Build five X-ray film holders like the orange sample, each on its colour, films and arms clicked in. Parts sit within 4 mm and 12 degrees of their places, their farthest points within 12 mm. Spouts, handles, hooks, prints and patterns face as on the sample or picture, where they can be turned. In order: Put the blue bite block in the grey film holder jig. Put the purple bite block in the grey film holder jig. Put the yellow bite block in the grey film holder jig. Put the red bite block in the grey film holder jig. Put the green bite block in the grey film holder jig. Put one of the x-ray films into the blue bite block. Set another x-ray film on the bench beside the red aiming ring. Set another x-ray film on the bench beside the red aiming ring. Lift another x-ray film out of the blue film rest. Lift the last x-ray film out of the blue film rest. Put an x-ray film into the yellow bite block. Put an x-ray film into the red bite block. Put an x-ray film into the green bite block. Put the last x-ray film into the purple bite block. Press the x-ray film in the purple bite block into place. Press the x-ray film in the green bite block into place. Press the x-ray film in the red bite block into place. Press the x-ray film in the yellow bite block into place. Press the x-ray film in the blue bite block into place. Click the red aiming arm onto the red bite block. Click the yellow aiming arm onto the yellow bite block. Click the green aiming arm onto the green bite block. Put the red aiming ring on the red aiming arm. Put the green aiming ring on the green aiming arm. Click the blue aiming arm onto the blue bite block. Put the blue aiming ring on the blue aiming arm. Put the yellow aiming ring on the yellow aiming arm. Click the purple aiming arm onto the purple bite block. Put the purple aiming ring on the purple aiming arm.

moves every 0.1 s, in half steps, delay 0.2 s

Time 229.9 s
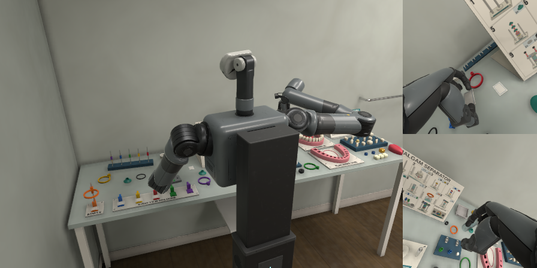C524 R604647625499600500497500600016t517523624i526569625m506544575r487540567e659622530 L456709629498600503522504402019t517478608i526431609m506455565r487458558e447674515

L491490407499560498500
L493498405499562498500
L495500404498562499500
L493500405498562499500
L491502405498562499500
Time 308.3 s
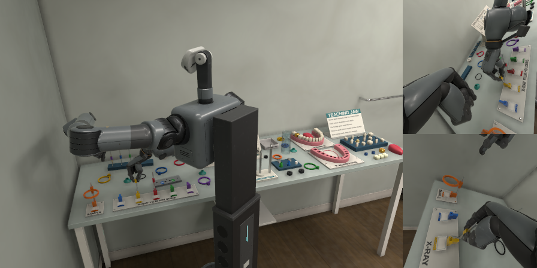C524 R406702570499599486403503525000t518536624i524556625m506545563r486543556e504674621 L371666558499600499463498407000t524457581i523453624m506456575r487460567e402599462

R500506500498498501500t505525490
R499508498
R500508500500498500500
R502506499
R502506499
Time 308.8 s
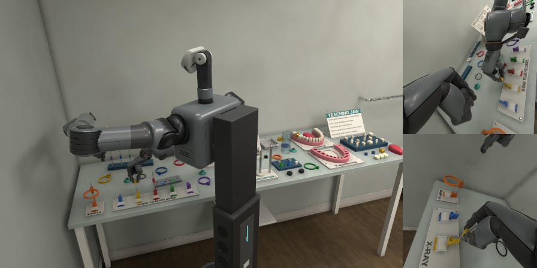C524 R406703570499599485403502523000t518536624i524556625m506545563r486543556e505674621 L371666558499600499463498407000t524457581i523453624m506456575r487460567e402599462

hold
hold
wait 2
R501500498
R501496498
R500494500
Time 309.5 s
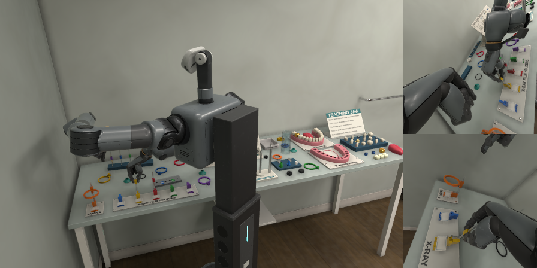C524 R406704570499599486403502523000t517536624i524556625m506545563r486543556e505674621 L371666558499600499463498407000t524457581i523453624m506456575r487460567e402599462

R500492500
R500494500
R500496500
hold
R500498500
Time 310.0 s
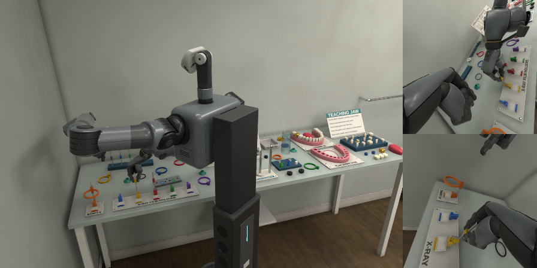C524 R406702570499599486403502523000t517536624i524556625m506545563r486543556e505674621 L371666558499600499463498407000t524457581i523453624m506456575r487460567e402599462

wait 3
R502502499502498501500
R502504499504496501500
R501506502502496501500
R501508502
R502508499
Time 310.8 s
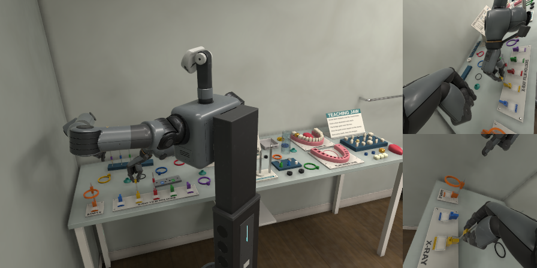C524 R406703570499599487402501521000t517536624i524556625m506545563r486543556e505674621 L371666558499600499463498407000t524457581i523453624m506456575r487460567e402599462

R502506499502500499500
R500506500
hold
hold
hold
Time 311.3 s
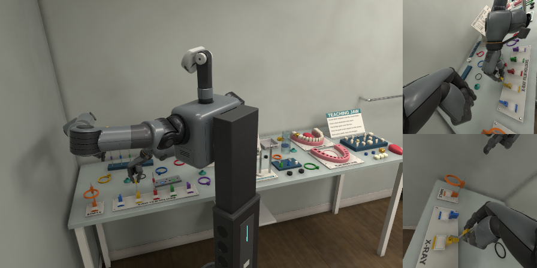C524 R406704570498599488402501521000t517536624i524556625m506545563r486543556e505674621 L371666558499600499463498407000t524457581i523453624m506456575r487460567e402599462

hold
R501498498
R501494498
R500492500
R501490502
Rt505524490i498474487
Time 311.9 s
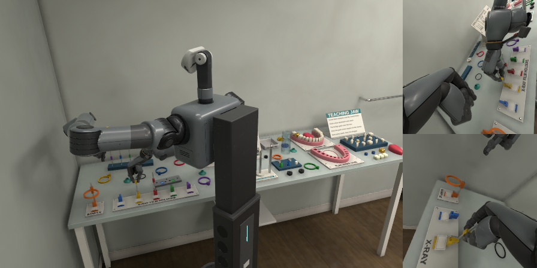C524 R406703570498599488402501520000t517536624i524556625m506545563r486543556e505674621 L371666558499600499463498407000t524457581i523453624m506456575r487460567e402599462

hold
hold
hold
hold
hold
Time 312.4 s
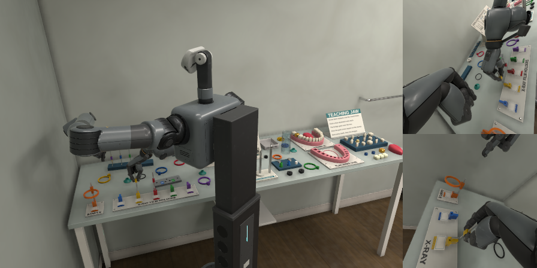C524 R406702570498599488402501520000t516536623i524556625m506545563r486543556e505674622 L371666558499600499463498407000t524457581i523453624m506456575r487460567e402599462

R500502500498496501500
R500504500496492499500
R500508500498494499500
R498508501498496501500
R500508500
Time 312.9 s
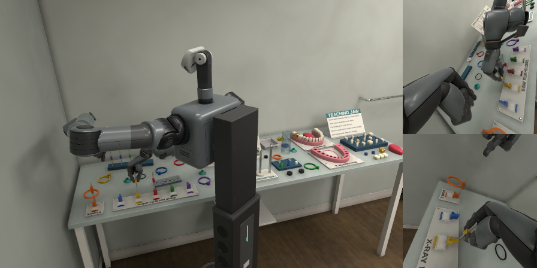C524 R406703570499599487401502517000t516537623i524556625m506545563r486543556e505673622 L371666558499600499463498407000t524457581i523453624m506456575r487460567e402599462

R500506500
R500504500
hold
Rt508524490
hold
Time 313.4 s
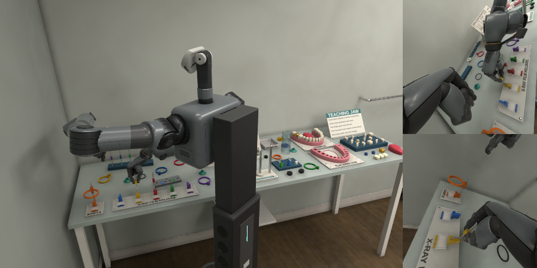C524 R406704570499599486401501516000t515537623i524556625m506545563r486543556e505674622 L371666558499600499463498407000t524457581i523453624m506456575r487460567e402599462

hold
R500502500
R500506500
R502508499
R502510499
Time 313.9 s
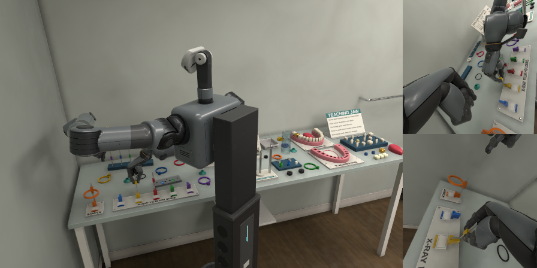C524 R406705570499599486401501516000t516537623i524556625m506545563r486543556e506674622 L371666558499600499463498407000t524457581i523453624m506456575r487460567e402599462

R501512498
R501512496
R502516493
R504520491
R504522491
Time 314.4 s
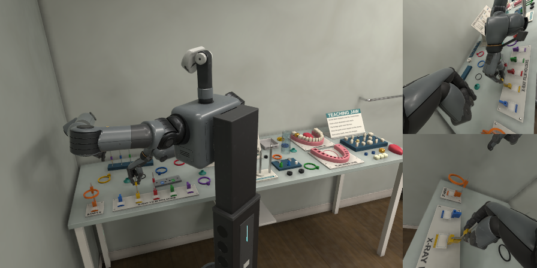C524 R406707570499599486401501516000t516537623i524556625m506545563r486543556e506674622 L371666558499600499463498407000t524457581i523453624m506456575r487460567e402599462

R504524493
R503520495
R501516498
R502510501
R501504504
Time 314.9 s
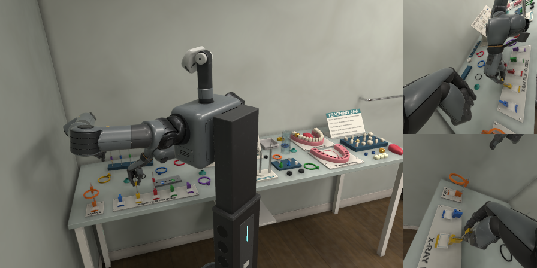C524 R406708569498599486401500516000t515537623i524556625m506545563r486543556e506675621 L371666558499600499463498407000t524457581i523453624m506456575r487460567e402599463

hold
R501504502
hold
Rt510524490
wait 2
Rt505512496i499486494
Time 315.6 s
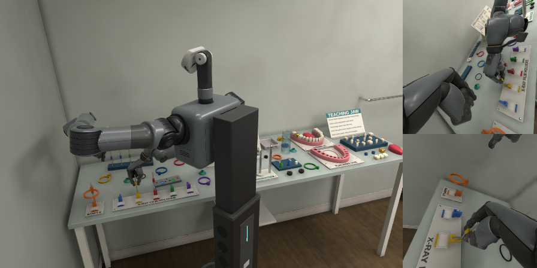C524 R406708570499599486401501516000t516537623i524556625m506545563r486543556e506674622 L371666558499600499463498407000t524457581i523453624m506456575r487460567e402599462

Rt499500500i500499500
Rt500499500i500501500
Rt500499500i500502500
Rt501499500i500502500
Rt500498500i500502500
Rt501492499i501509499m500499504r500499504
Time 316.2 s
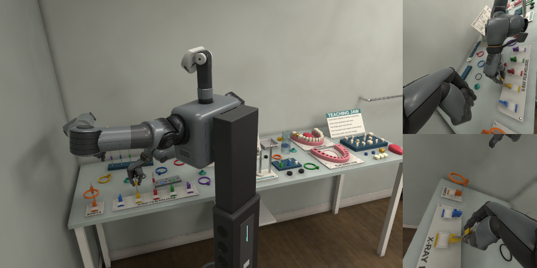C524 R406708570499599486401501516001t515534624i524558626m506545563r486543556e506674622 L371666558499600499463498407000t524457581i523453624m506456575r487460567e402599462

Rt502492500i501507499m500500506r500499505
Rt501495500m500500506r500499505
R500500500m500500506r500499506
Rm500500505r500499505
Rm500500505r500499505
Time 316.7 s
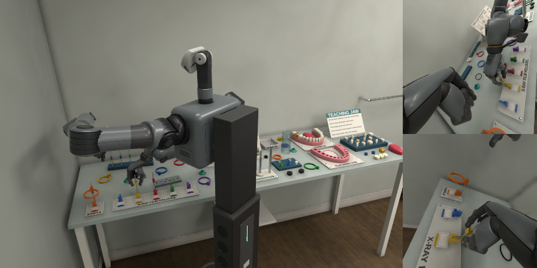C524 R406708570499599486401501516012t516527623i525566625m506544569r487541561e507674622 L371666558499600499463498407000t524457581i523453624m506456575r487460567e402599462

Rm500500503
hold
Rt501500500
R500480500
R500444500e482486511
R499430502
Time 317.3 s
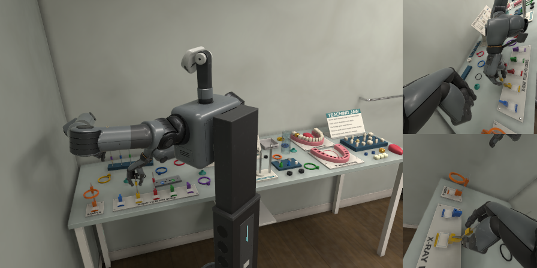C524 R406708570499599486401501516011t516527623i525566625m506544575r487540567e507674622 L371666558499600499463498407000t524457581i523453624m506456575r487460567e402599462

R496444509
R494460522
R485468544
R477476568
R469486593
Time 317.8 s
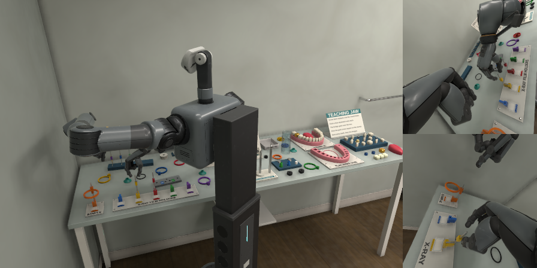C524 R405694572499599486401501516011t517527623i525566625m506544575r487540567e503671624 L371666558499600499463498407000t524457581i523453624m506456575r487460567e402599462

R464494609
R461500616
R462500618
R462500618
R461498616e490464532
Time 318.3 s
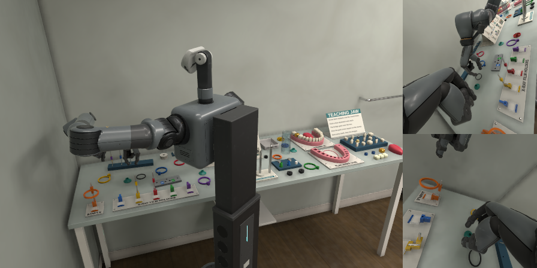C524 R397691597499599486401502516012t517527623i525566625m506544575r487540567e504666633 L371666558499600499463498407000t524457581i523453624m506456575r487460567e402599462

R461500616
R462500618
R462500618
R464502611
R467508600
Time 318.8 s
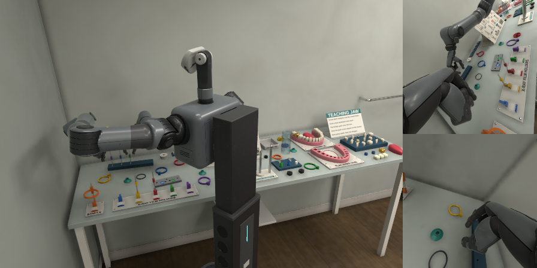C524 R387691630500599486401502515012t517527623i525566625m506544575r487540567e500656640 L371666558499600499463498407000t524457581i523453624m506456575r487460567e402599462

R474512580501500502500
R483512552
R489510530
R494508516
R497506511
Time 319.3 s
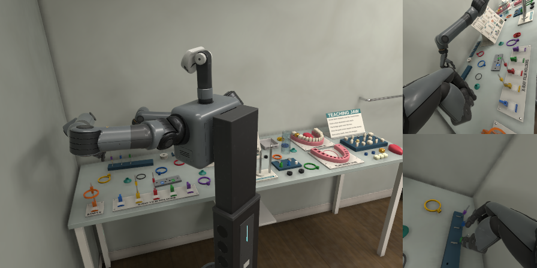C524 R379693654499599485401501515012t517527623i525566625m506544575r487540567e491648641 L371666558499600499463498407000t524457581i523453624m506456575r487460567e402599462

R498502507
R499502504
hold
hold
hold
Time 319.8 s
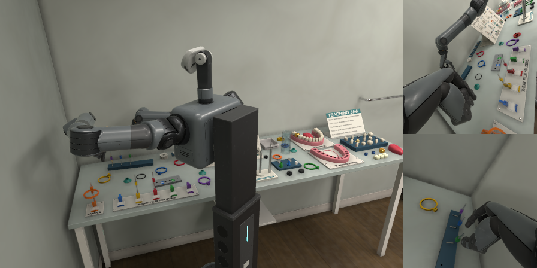C524 R378695657499599486401501515012t517527623i525566625m506544575r487540567e489647640 L371666558499600499463498407000t524457581i523453624m506456575r487460567e402599462

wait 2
R498512499
R497528497
R497542497498498501500
R499548498
R500546500500500500500
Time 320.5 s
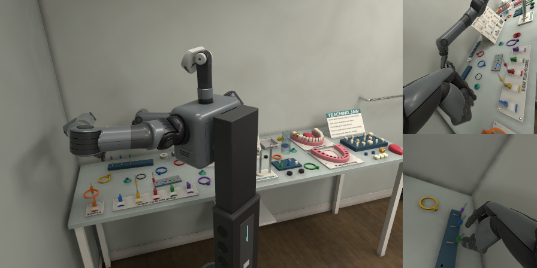C524 R377698657499599486401501515012t517527623i525566625m506544575r487540567e489647639 L371666558499600499463498407000t524457581i523453624m506456575r487460567e402599462

R500540500
R502530499
R502520499
R500510500
R500504500
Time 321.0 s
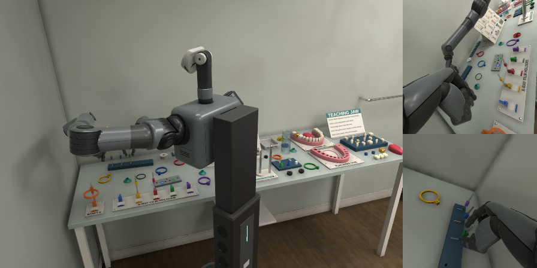C524 R377709656499599485401501515012t517527623i525566625m506544575r487540567e486649635 L371666558499600499463498407000t524457581i523453624m506456575r487460567e402599462

R500500500
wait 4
R500498500
hold
hold
hold
Rt500504500i500496500
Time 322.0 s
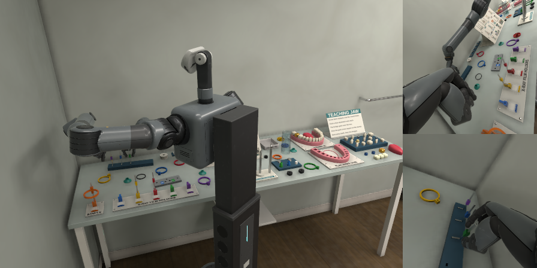C524 R377710656499599485401501515012t517527623i525566625m506544575r487540567e486650634 L371666558499600499463498407000t524457581i523453624m506456575r487460567e402599462

hold
Rt500504500i500496500
Rt500504500i500496500
Rt500504500i500496500
Ri500496500
Rt500504500i500496500
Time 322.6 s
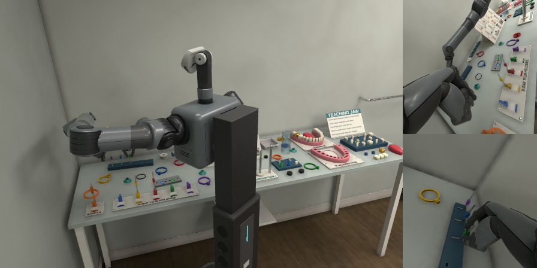C524 R377710656499599485401501515004t517532623i525561625m506544575r487540567e486650634 L371666558499600499463498407000t524457581i523453624m506456575r487460567e402599462

Rt500504500i500495500
Rt500504499i500496499
R500500500t501513495i499487494m500500497r500500497
Rt502521491i498479489
Rt503523490i498478489m500500497r500500497
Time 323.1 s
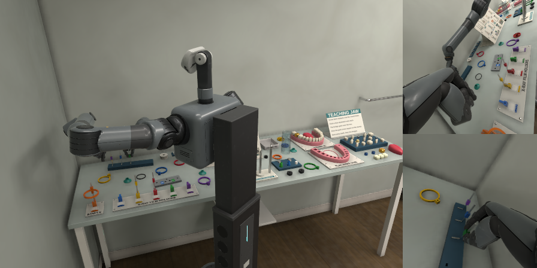C524 R377710656499599485401501515000t517535624i524558625m506544575r487540567e486650635 L371666558499600499463498407000t524457581i523453624m506456575r487460567e402599462

Rt505523491m500500497r500500497
Rm500500497r500500497
Rm500500497r500500497
Rt507522491m500500497r500500497
hold
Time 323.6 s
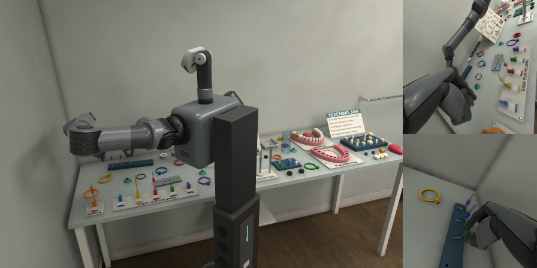C524 R377710656499599485401501515000t514537623i524556624m506544570r487540562e486650634 L371666558499600499463498407000t524457581i523453624m506456575r487460567e402599462

R500496500m500500497r500501497
R500492500
R500482500t507522491m500500497
R502472499m500501498r500501499
R504460493500498500500
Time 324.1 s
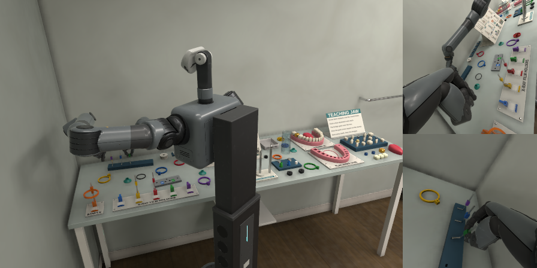C524 R377709656499599485401501515000t515537623i524556624m506544566r487541558e486649635 L371666558499600499463498407000t524457581i523453624m506456575r487460567e402599462

R504446478500496500500
R509442458499492498500e523496523
R515446432499486498500e524500520
R520460407499482498500
R523480388497478497500
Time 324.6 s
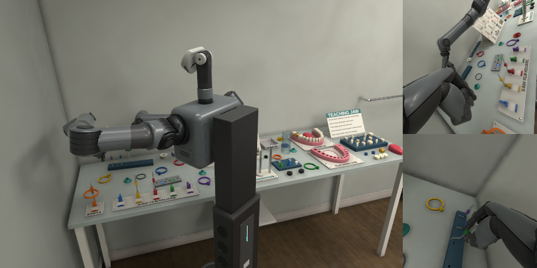C524 R378696650500599486401501510000t515537623i524556624m506545564r487542557e490649639 L371666558499600499463498407000t524457581i523453624m506456575r487460567e402599462

R525494377497476497500
R523498373499474496500t508522491m500500499r500501499
R526500375499474496500
R525498379498476499500
R522500399498480499500
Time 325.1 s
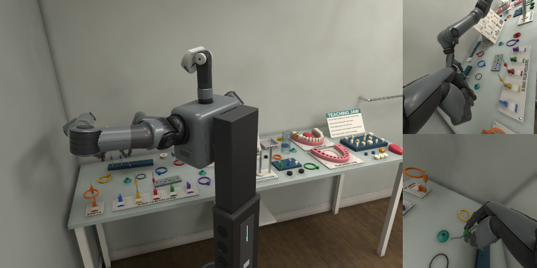C524 R385692618505599486401503489000t515537623i524556624m506545563r486542556e495654639 L371666558499600499463498407000t524457581i523453624m506456575r487460567e402599462

R514498430499484498500
R509500456499490498500
R505500472498494499500
R504500482
R503498489500498500500
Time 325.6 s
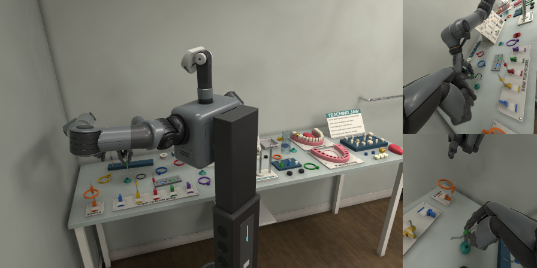C524 R389692597509599486404505474000t515537623i524556624m506545563r486543556e494657635 L371666558499600499463498407000t524457581i523453624m506456575r487460567e402599462

Rt508523490i498478489
hold
R500500500
hold
hold
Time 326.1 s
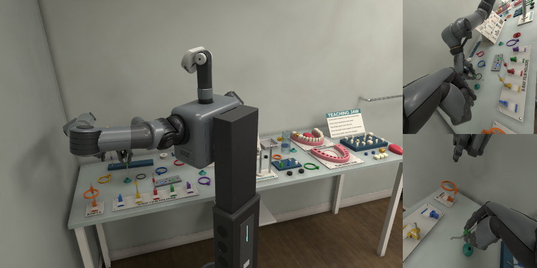C524 R390692595509599486404505473000t516537623i524556624m506545563r486543556e494658634 L371666558499600499463498407000t524457581i523453624m506456575r487460567e402599462

hold
B499500497
B497500490
B494500478
R502498501t509523491 L502498501 B491500466
B487501455
R503498503 L505498503 B484501446
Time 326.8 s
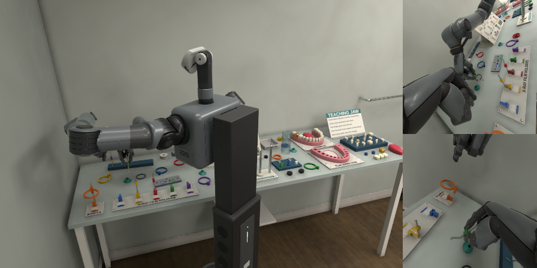C524 R392692597509599486403505475000t516537623i524556624m506545563r486543556e497658634 L372666561499600499461498408000t524457581i523453624m506456575r487460567e401599464

B482501439
B481501433
R502500499 L500500500 B479502426
B477502422
B477502420
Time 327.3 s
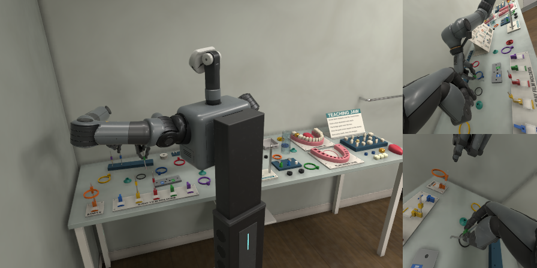C524 R413692614505599484400505496000t518536623i524556624m506545563r486543556e523657628 L387666582499600499443498418000t524457581i523453624m506456575r487460567e395599481

B477502421
B477502421
B477502424
B479502428
B481502434
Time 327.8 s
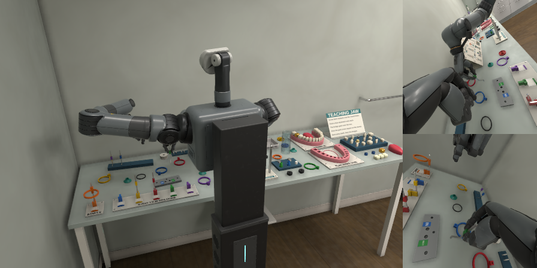C524 R449692629500599483403505525000t518536623i524556624m506545563r486543556e558658610 L414666606498600499421498438000t524457581i523453624m506456575r487460567e392600508

B483501442
B485501451
B487501461
L498500499 B490501470
R498500499t505524490 L498500499 B494501481
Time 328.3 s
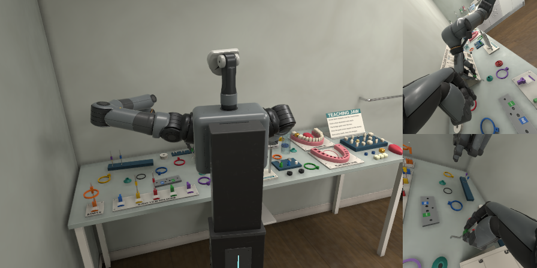C524 R480692633496599484412505548000t518536623i524556624m506545563r486543556e582658588 L441666619498600500409498459000t524457581i523453624m506456575r487460567e396600529

B498501491
R496500501 L496502501
hold
hold
hold
